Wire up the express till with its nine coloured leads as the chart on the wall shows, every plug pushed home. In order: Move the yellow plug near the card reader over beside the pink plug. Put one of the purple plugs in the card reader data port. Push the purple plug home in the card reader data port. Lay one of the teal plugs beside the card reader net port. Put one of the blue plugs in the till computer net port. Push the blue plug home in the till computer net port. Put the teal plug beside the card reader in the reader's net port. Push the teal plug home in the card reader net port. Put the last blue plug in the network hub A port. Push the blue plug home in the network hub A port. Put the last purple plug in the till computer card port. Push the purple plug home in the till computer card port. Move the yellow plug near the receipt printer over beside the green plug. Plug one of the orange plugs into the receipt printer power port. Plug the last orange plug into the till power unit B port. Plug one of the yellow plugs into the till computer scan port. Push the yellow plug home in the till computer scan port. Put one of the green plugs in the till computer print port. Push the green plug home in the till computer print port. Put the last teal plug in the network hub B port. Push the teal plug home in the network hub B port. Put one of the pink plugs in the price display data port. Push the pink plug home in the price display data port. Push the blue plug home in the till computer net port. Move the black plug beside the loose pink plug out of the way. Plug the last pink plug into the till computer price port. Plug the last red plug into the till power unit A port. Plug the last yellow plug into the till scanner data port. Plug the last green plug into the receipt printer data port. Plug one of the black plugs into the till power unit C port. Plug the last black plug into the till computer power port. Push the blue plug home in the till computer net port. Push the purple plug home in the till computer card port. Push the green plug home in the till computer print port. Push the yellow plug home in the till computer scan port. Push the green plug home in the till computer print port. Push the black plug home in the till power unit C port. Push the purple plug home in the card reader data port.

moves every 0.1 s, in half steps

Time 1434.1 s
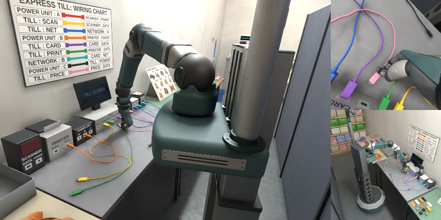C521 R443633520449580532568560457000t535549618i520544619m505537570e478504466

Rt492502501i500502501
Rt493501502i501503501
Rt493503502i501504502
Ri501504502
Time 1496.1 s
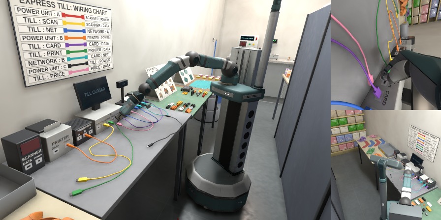C521 R438623527445579525462503408000t515540625i517553626m506543573e543536578

Rt501510497i501490497m500501502
Rt503525489i504474488m500500497
Rt504531484i506469483
Rt503519492i504482492m500500497
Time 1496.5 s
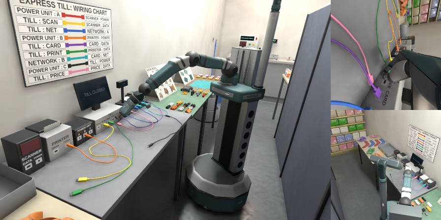C521 R438623527445579525462503407000t512543624i517549625m506543571e543536578

Rt503509497i502492497m500500497
Rt504506498i502494498m500500497
R502498500t502503498i501498499
R510496498t501497499i500503500m501500500
R515492494t501488500i499513501m500500504
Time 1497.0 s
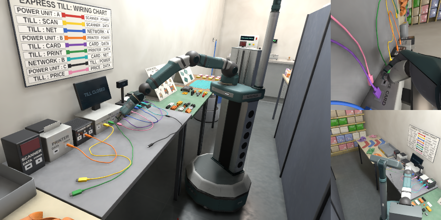C521 R438623526445579525462503407000t513541624i518552626m506544568e543535577

R518490491498500499500t501483500i499518501m500500506
R518490491i498516500
R519490493
R519490493500498500500t500497500i499503499
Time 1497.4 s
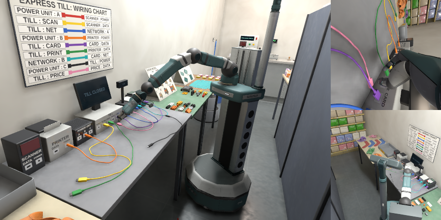C521 R442621525445580524462502407015t514526624i517568626m506543574e545531577

R519492493i499500500
R515492492498500499500t500501501
R509494496i499500500
hold
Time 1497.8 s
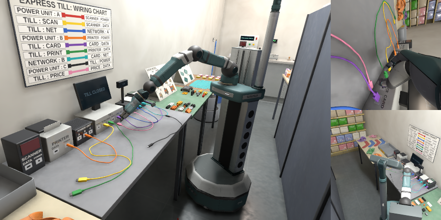C521 R445619523445581523463501407017t514524624i516569626m506544574e547527576

hold
hold
hold
R497502503497506495500
R494506508493512489500
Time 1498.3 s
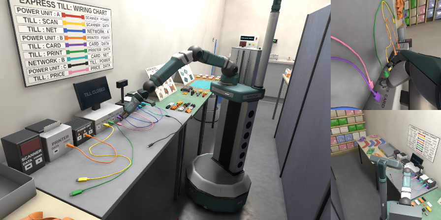C521 R445620524448582523460501408017t515525625i515569626m506544574e546528577

R492506510492514485500
R492506508492516485500
R494506508491516488500t501500500
R494506510491516488500
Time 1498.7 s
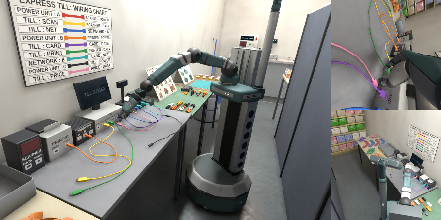C521 R444621525458588523451500413017t515525625i515569626m506544574e545531577

R492510510493516487500
R492516508493512489500
R492520508497508495500
R493522506
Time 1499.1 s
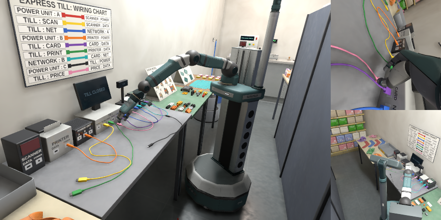C521 R443625527467592522443500418016t515525625i515569626m506544574e543535578

R493522506
R493520504
R497514503i500499500
hold
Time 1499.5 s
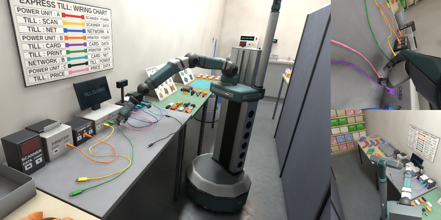C521 R442628528467592523443500418016t515525625i515569626m506544574e542538578

hold
Rt500501500i500499500
hold
R495502505500500502500
R490502511
R489504513t499500500
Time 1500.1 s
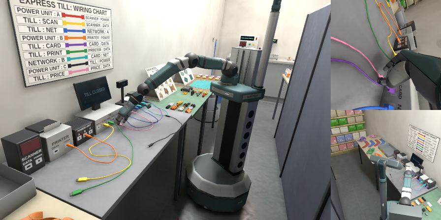C521 R441628529466591523443499418015t516526624i515568626m506544574e542539579

R490506511
R490508509500500500500t498499500
R489510507
R491510504500500500500t497499500
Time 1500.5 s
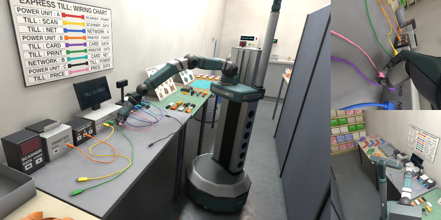C521 R439630531466591524443500418015t517526625i515568626m506544574e541541579

R494512501
R496510501t496499500
Rt495499500
hold
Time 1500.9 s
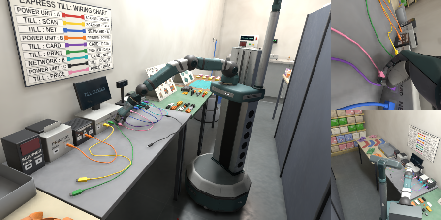C521 R438630532466591524442500418014t517527624i515568626m506544574e541542579

Rt495498499
Rt495498499
R500504498t494498500
R500502498t494497500
R500502498
R499502496t494497500
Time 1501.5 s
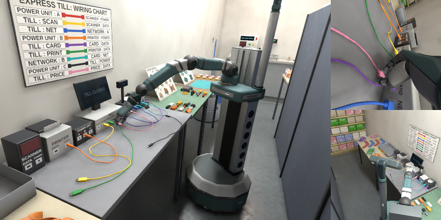C521 R438630532466591524442500418015t517527624i515568626m506544574e541542580

Rt493497500
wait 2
R501502496500496502500t492497500
R505500495503494503500
R504500493503494503500
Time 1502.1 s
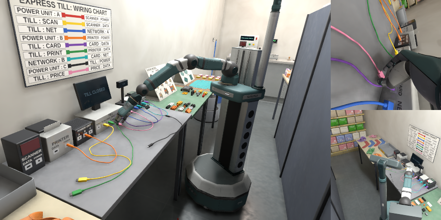C521 R439630532464590524444500417016t515525624i515568626m506544574e541541580

R504502493501496504500
R502504493
R500504494
R499506496
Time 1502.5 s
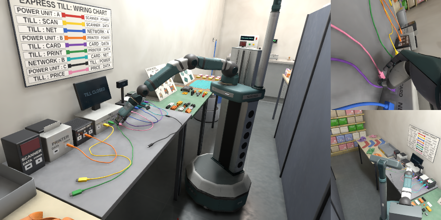C521 R439630531463590524445500416017t513524624i515568626m506544574e541541579

R499506496t496499500
R499506496t497500500
Rt498500500
hold
Rt499500500
hold
R501500496t499501500
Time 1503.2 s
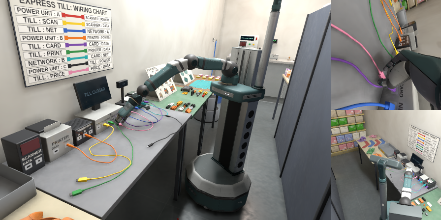C521 R439631531463590524445500416016t513525624i515568626m506544574e541541579

R502494493t499501500
R502490493t499501500
R502486493t499501500
hold
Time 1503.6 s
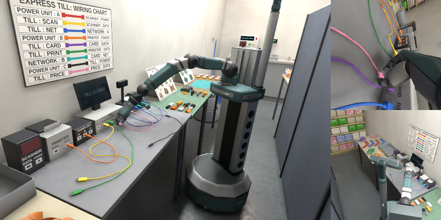C521 R439629531463590524445500416017t515525625i515568626m506544574e542539579

hold
hold
R501504496t498502500
R500508498
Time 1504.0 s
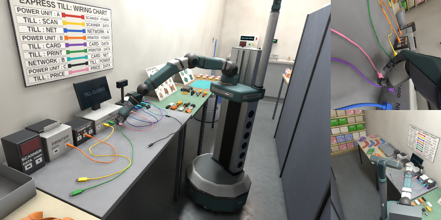C521 R439629530463590524445499416016t515525625i515568626m506544574e542539579

R500510500
R498510500
R498508499
R496508499
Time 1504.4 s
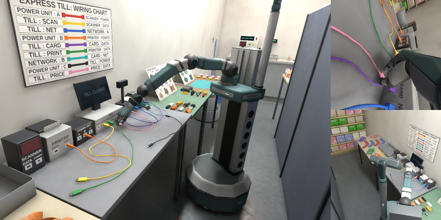C521 R439630530463590524445499416014t514527625i515568626m506544574e541541579

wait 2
Rt500500499
Rt500499499
hold
R500500498
R500498498500500498500
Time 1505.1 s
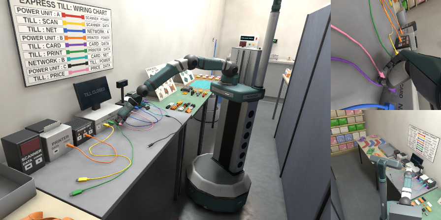C521 R439630531463590524445500416014t516527624i515568626m506544574e541541579

R499498496499502496500
R499500494497504497500t498498501
R496502493497504497500t497498501
R496502493497504497500
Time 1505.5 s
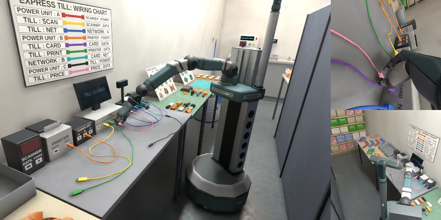C521 R438630530465591524443500418017t516524625i515568626m506544574e541543579

R499506494t497501500
R499508496
Rt497503499
hold
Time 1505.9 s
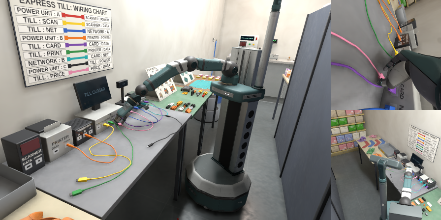C521 R438631530466591523442500418018t515523625i515568626m506544574e541544579

Rt498503499
Rt498503500
Rt499506500i500494500
Rt500505500
Rt500506500i500494500
Rt500500499i501494500
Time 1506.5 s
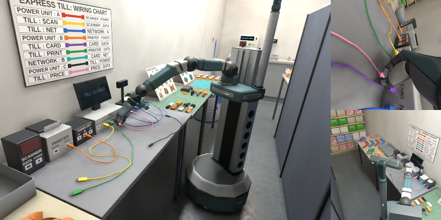C521 R438631530466591523442500418011t516527625i516563626m506544574e541544579

Rt499499500i500494500
Ri500494500
Rt499499500i500493499
Ri501493500
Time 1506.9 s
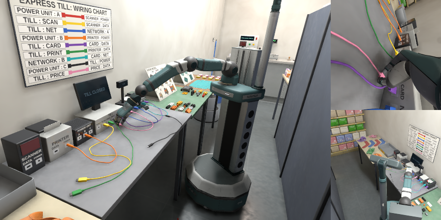C521 R438631530466591523442500418009t516526625i516557626m506544574e541544579

Rt500502500i501496500
Rt500507499i501494498m500500499
Rt500512498i502490496m500500497
Rt500515497i502487495
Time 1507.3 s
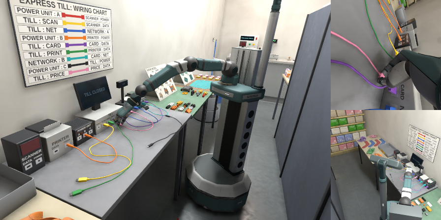C521 R438631530466591523442500418008t516527625i516555626m506544574e541544579

Rm500500497
Rm500500497
Rm500500497
Rm500500497
hold
Rm500500497
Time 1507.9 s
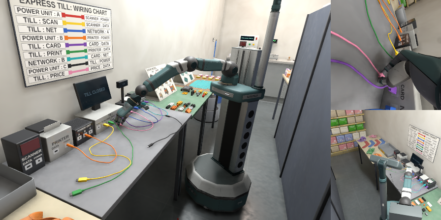C521 R438631530466591523442500418006t515528625i516555626m506544568e541544579

hold
hold
Rm500500497
hold
hold
Rm500501498
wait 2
